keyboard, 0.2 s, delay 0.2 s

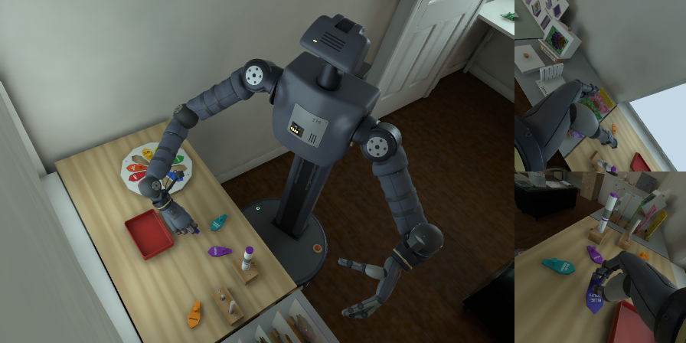R -91 1256 710, 28 95 14, 67 -8 -74, 7, tips 15 36 125, 24 59 126, 7 57 126, -10 40 63, -21 39 57. L 320 870 352, -89 45 11, -6 -35 94, 96, tips 15 12 123, 21 -106 124, 4 -106 125, -13 -107 122, -28 -104 102. Base. Camera 1317, 10 78 61, 99 -12 0

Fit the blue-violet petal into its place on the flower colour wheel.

R> a6 r4 w10 e8 x7
